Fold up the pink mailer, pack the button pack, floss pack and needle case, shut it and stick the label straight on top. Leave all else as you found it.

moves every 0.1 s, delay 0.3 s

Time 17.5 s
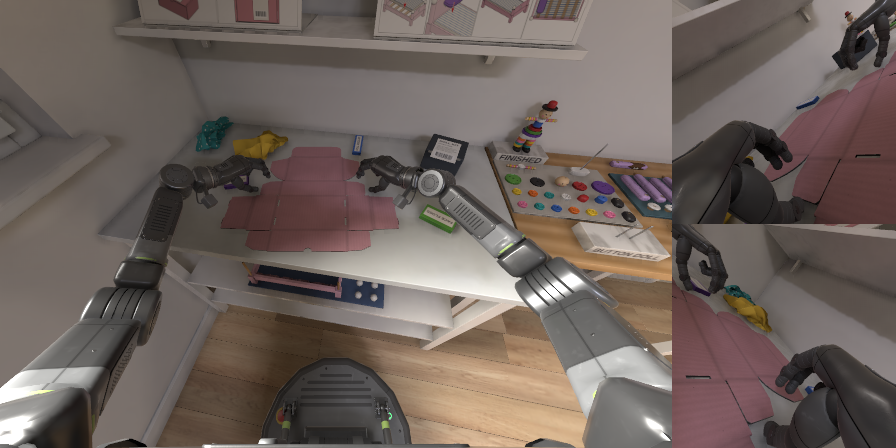C553 R525619383462584538441446560040t515519624i524574625m506574625r490540566l479539560e597593284 L441619383539584538440554441040t515481624i524425625m506426625r490460567l478461559e407603277 E500546

R500501499
hold
hold
R500501499 L500501499
R500502499 L500502499
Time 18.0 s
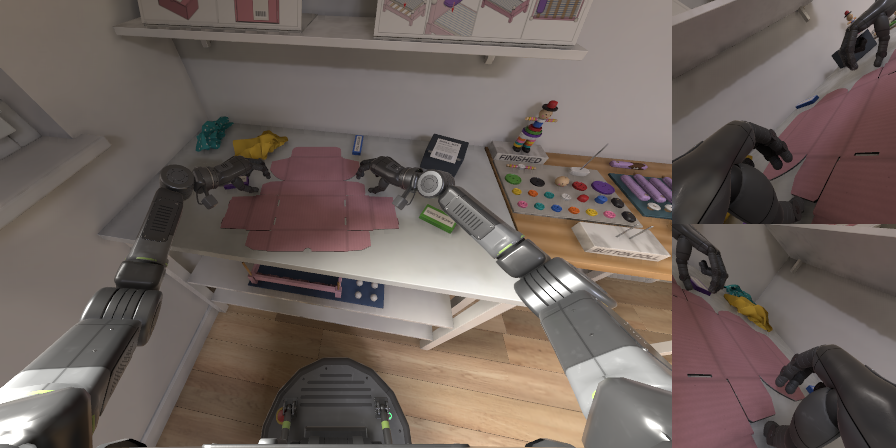C553 R525620383462584538441446560040t515519624i524574625m506574625r490540566l479539560e597593284 L441620383539584538440554441040t515481624i524425625m506426625r490460567l478461559e407603277 E500546

Rt500500501
hold
L501501500
Lt500502501
Rt499497500
R498500499 L502500499
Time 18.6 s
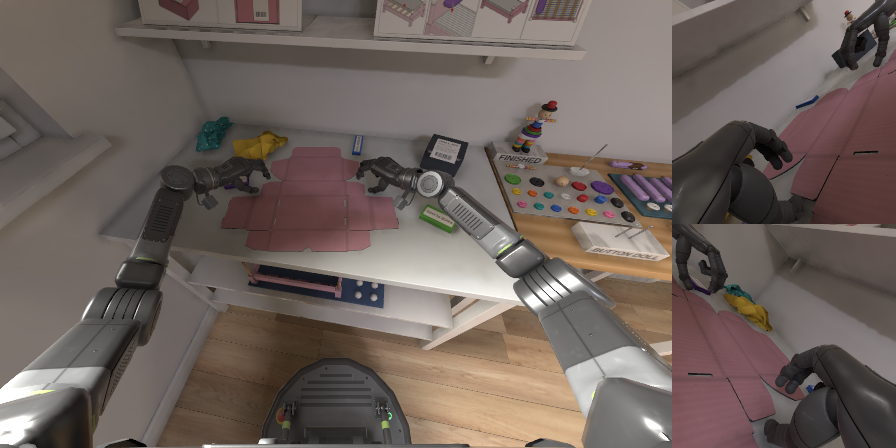C553 R525620383462584538441446560038t515521625i524574625m506574625r490540566l479539560e596594284 L441620384539584538440554441039t515480624i524425625m506426625r490460567l478461559e407603277 E500546

R495498499t499496500 L505498499t500503501
R491498499 L509498499
R489498499t501497500 L512498499
R491498499 L510499499
R495499499 Lt501501500
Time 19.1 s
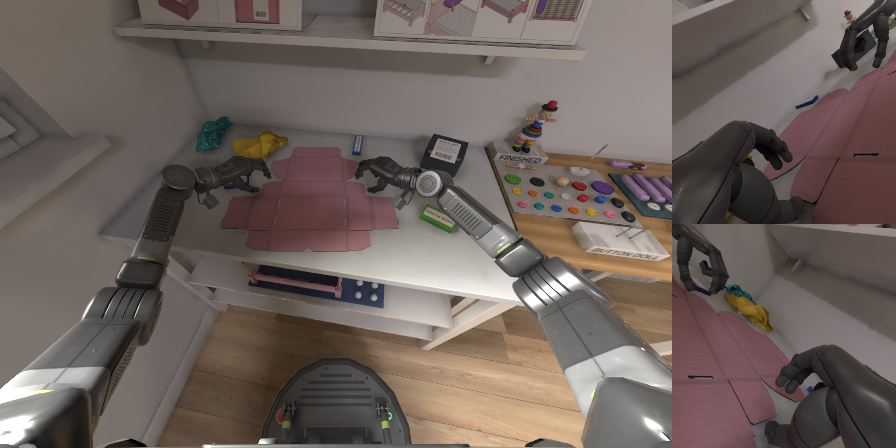C553 R524620383462584538441446560039t514520624i524574625m506574625r490540566l479539560e596593284 L442620384539584538440554441040t514481625i524425625m506426625r490460567l478461559e408603277 E500546

R497498499 L503499499
R498497499t504501501 L502497499t504498499
R498494499t505502501 L502494499
R498490498t506504500 L502490499t505496499
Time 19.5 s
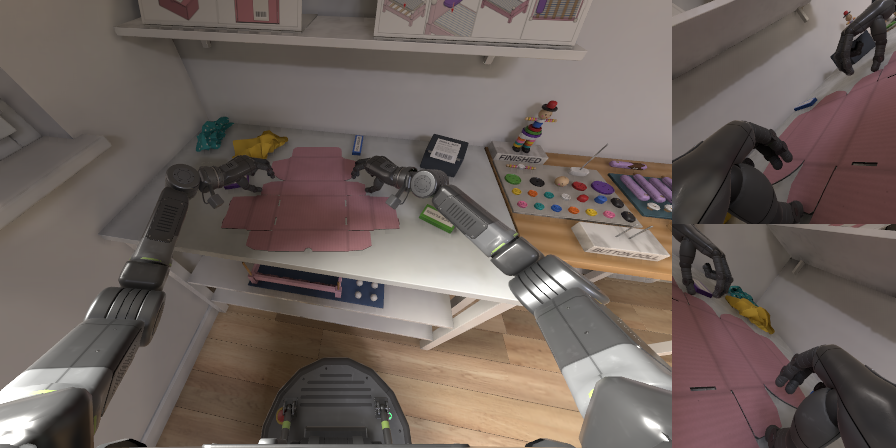C553 R521619383462584539441446560043t512516624i524574625m506574625r490540566l479539560e595593285 L445619384538584538440554441043t512483625i524425625m506426625r490460567l478461559e408603277 E500546

R497487498 L503486499t505495500
R496484498t506507500 L505484499t506494500
R493482499t506508500 L508483499t506493500
R489480499t507509500 L511481499t507492500
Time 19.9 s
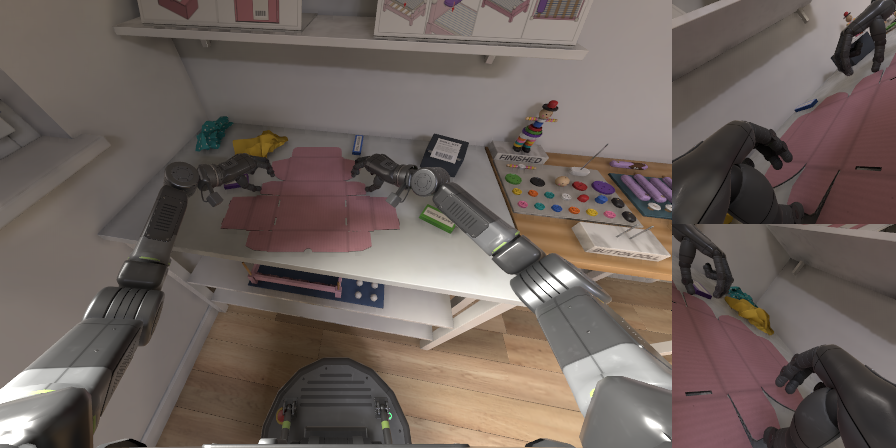C553 R521617383462584538441446560045t513514625i524574625m506574625r490540566l479539560e595593285 L445617383538584538440554441045t512485624i524425625m506426625r490460567l478461559e408603277 E500546

R484480499t507509499 L516481499t507491499
R479483499t508510499 L521483499t508491499
R476487500t508510499 L524487500t508491499
R477494500t507508499 L522494501
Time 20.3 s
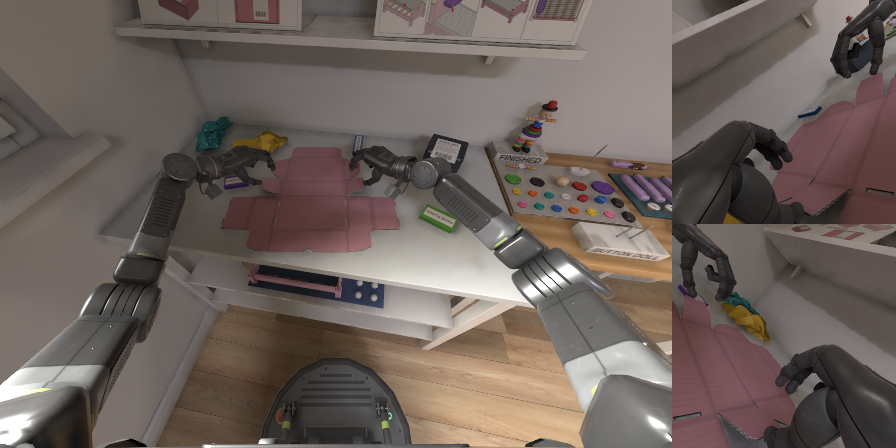C553 R519610383463584539441446560044t513515625i524574625m506574625r490540566l479539560e595590287 L448610383538584538440554441044t513484624i524425625m506426625r490460567l478461559e407601278 E500546

R492499500 L508498501
R516500500t501498500e512496495 L485500500t500502501
R532507499t498496501 L470507499t498504502
R534519499t497494501 L467519498t497504501
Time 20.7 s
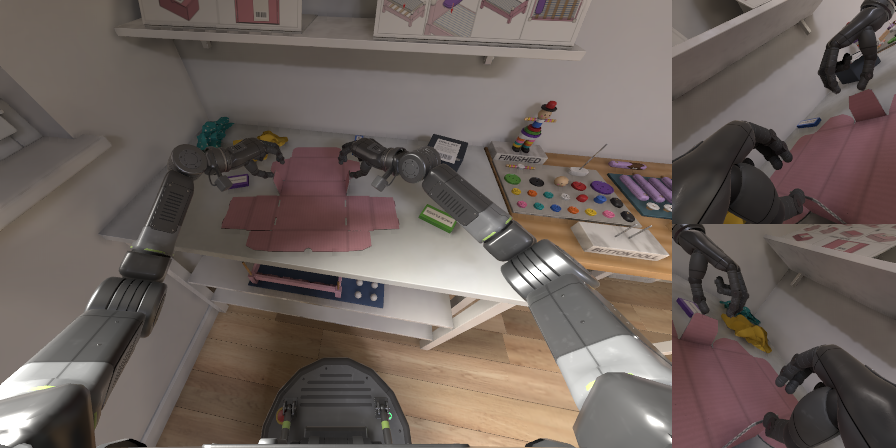C553 R510605383462584538441446560032t520527623i524574625m506574625r490540566l479539560e591589290 L456605384539584538440554441033t520474623i524425625m506426625r490460567l478461559e409600281 E500546

R525522498t495495501 L475521498t496504500
R513512499t496496500 L488511499t496503500
hold
Rt499499500 L500499499t499501500
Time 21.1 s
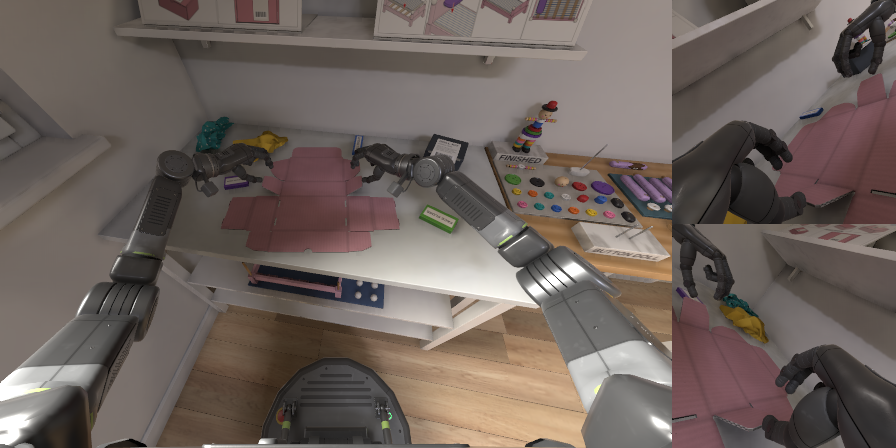C553 R521611383462584538441446560037t519522624i524574625m506574625r490540566l479539560e597589287 L444611383539584538440554441037t518478624i524425625m506426625r490460567l478461559e406601278 E500546

hold
R500500499 L501501499
R498509498 L504510499
R495518498 L508518498
R489515498 L514514498
